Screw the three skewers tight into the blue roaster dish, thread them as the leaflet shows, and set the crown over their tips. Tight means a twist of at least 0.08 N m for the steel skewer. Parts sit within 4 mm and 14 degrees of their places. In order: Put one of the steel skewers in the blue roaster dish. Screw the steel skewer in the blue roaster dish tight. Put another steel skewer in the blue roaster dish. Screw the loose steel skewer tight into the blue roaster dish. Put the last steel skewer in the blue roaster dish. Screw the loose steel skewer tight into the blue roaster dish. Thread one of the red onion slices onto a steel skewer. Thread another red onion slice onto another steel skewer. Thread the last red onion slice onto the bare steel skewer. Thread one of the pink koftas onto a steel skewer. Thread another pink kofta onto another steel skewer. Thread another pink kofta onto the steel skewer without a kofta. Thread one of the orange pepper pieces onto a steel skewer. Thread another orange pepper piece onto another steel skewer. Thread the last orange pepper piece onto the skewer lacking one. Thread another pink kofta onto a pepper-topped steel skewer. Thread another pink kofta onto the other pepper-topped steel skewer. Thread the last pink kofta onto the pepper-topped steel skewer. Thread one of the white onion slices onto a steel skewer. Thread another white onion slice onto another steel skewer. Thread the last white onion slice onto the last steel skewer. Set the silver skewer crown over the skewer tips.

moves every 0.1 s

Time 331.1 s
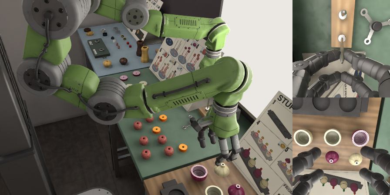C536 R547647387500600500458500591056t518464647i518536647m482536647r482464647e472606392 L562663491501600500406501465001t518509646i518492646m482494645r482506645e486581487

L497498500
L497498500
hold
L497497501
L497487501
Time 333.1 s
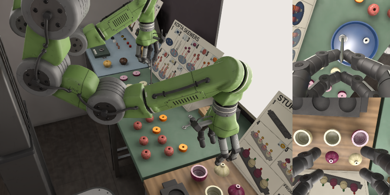C536 R546647387500600500458500591056t518464647i518536647m482536647r482464647e472606392 L497644512502600500434501425000t518508646i518492646m482495645r482505645e427608489

L485502505500497502500e490495498
L495501502
hold
Lt500490496i500515493m500514494r500487494
Lt500494498i500510496m500508497r500492497
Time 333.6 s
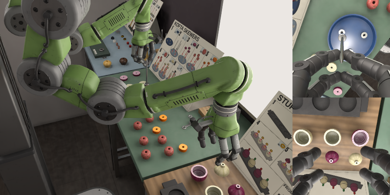C536 R547647387500600500458500591056t518464647i518536647m482536647r482464647e472606392 L493645513500600500436500423000t518508646i518492646m482495645r482505645e424606488

hold
L498500500t500493497
L499501500i500510496
hold
hold
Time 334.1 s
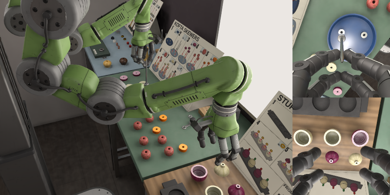C536 R547647387500600500458500591056t518464647i518536647m482536647r482464647e472606392 L493645513500600500436500423001t518509646i518492647m482494646r482506646e424607488

hold
hold
L499509499
L500520499
L500527500
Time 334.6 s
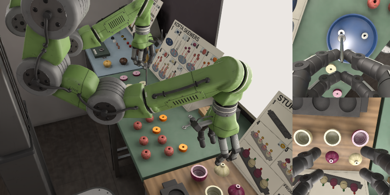C536 R547647387500600500458500591056t518464647i518536647m482536647r482464647e472606392 L493649513500600500436500423001t518509646i518492647m482494646r482506646e424609488

L500528500t500491496i500512495m500511495r500489495
L499526500t500490495i500515493m500513493r500487493
L499521500t500488494i500517492m500515492r500485492
L499512500t500487494i500519491m500517491r500483491
Lt500486493i500521489m500519490r500481490
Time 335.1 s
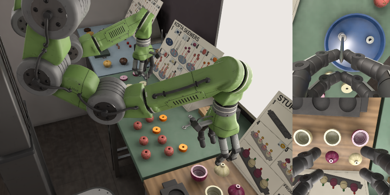C536 R547647387500600500458500591056t518464647i518536647m482536647r482464647e472606392 L494662513500600500436500423000t518508646i518492647m482495645r482505645e423615488

Lt500487494i500519491m500517491r500483491
Lt500492496i500512494m500510495r500490495
Lt500494497i500509496m500508496r500492496
hold
Li500510496
L500499500
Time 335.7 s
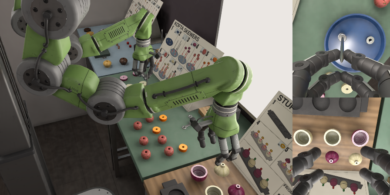C536 R547647387500600500458500591056t518464647i518536647m482536647r482464647e472606392 L494662513500600500436500423001t518509646i518492647m482494646r482506646e423616488

hold
hold
hold
L498500501
L498501501
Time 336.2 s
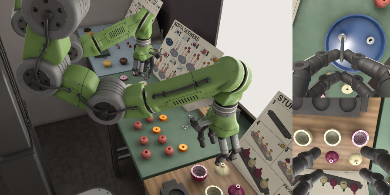C536 R547647387500600500458500591056t518464647i518536647m482536647r482464647e472606392 L494662513500600500436500423001t518509646i518492647m482494646r482506646e423616488

L498501501
L499502500
L499503500
L499504500
L499503500
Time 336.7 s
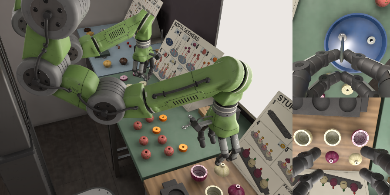C536 R547647387500600500458500591056t518464647i518536647m482536647r482464647e472606392 L494663514500600500436500424001t518509646i518492647m482494646r482506646e423616488

L499503500
L499503500
L499502500
Lt500490496i500511495m500511495r500489495
Lt500489495i500513494m500513494r500487494
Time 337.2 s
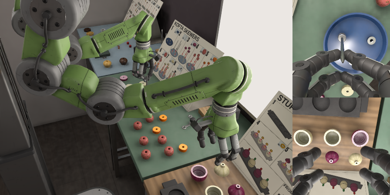C536 R546647387500600500458500591056t518464647i518536647m482536647r482464647e472606392 L494664514500600500436500424001t518510646i518493646m482494646r482506646e423617488

Lt500487494i500515492m500515492r500485492
Lt500486493i500517491m500517491r500483491
L500501500500502500500t500484492i500520490m500520489r500480489
L501501502500513500500
L502501503500527500500
